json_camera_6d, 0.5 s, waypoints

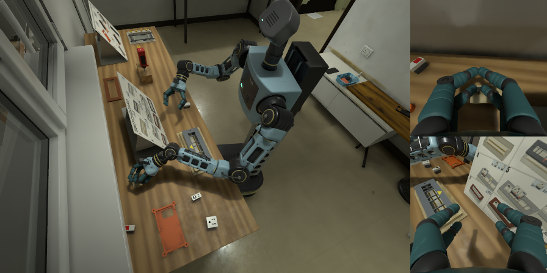R -174 -171 1061, -29 96 -3, -95 -29 10, 63, tips 19 -40 131, 19 40 131, -19 40 131, -19 -40 131. L -323 191 889, -80 57 15, -44 -75 49, 0, tips 19 5 131, 19 -7 131, -19 -10 131, -19 11 131. Base. Camera 933, 9 -57 -81
{"right": {"position": [-0.174, -0.171, 1.061], "rotation": [-0.084, -0.055, -0.995, -0.952, -0.289, 0.096], "gripper": 0.063, "thumb": [0.019, -0.040, 0.131], "index": [0.019, 0.040, 0.131], "middle": [-0.019, 0.040, 0.131], "ring": [-0.019, -0.040, 0.131]}, "left": {"position": [-0.323, 0.191, 0.889], "rotation": [-0.396, -0.324, -0.859, -0.443, -0.752, 0.488], "gripper": 0.000, "thumb": [0.019, 0.005, 0.131], "index": [0.019, -0.007, 0.131], "middle": [-0.019, -0.010, 0.131], "ring": [-0.019, 0.011, 0.131]}, "base": [0.000, 0.000, 0.000]}

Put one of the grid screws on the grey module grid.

{"right": {"position": [-0.173, -0.171, 1.061], "rotation": [-0.084, -0.054, -0.995, -0.952, -0.290, 0.096], "gripper": 0.064, "thumb": [0.019, -0.040, 0.131], "index": [0.019, 0.040, 0.131], "middle": [-0.019, 0.040, 0.131], "ring": [-0.019, -0.040, 0.131]}, "left": {"position": [-0.239, 0.131, 0.863], "rotation": [-0.461, -0.512, -0.725, 0.023, -0.823, 0.567], "gripper": 0.001, "thumb": [0.019, 0.003, 0.130], "index": [0.019, -0.004, 0.129], "middle": [-0.019, -0.004, 0.129], "ring": [-0.019, 0.005, 0.129]}, "base": [0.000, 0.000, 0.000]}
